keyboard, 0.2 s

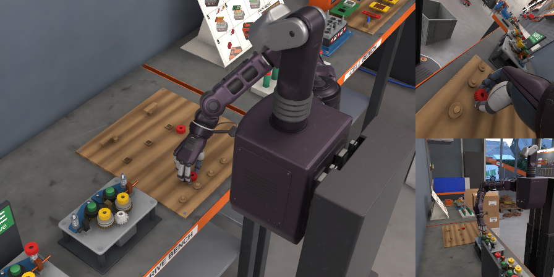R -10 1088 1070, 0 100 0, -61 0 -80, 23, tips 12 19 105, 20 55 106, 6 54 106, -8 34 55, -18 33 50. Base. Camera 1990, 2 67 75, 100 -3 0

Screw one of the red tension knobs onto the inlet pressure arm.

> x17 thumb 0 8 -2 index -1 -3 -1 middle -1 -3 -1 ring 0 0 -3 little 0 0 -2
